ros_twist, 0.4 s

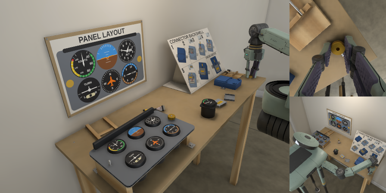R 486 -557 22, 0 1 -100, -63 -77 0, 24. Base. Camera 179 615 459, 64 -62 -45, -72 -69 -7

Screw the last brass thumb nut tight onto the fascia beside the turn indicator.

twist: {linear: {x: 0.000, y: 0.033, z: 0.184}, angular: {x: -0.01, y: 0.00, z: 0.17}}
gripper: {position: 0.014}
cmd_vel: {linear: {x: 0.000, y: 0.000}, angular: {z: 0.000}}
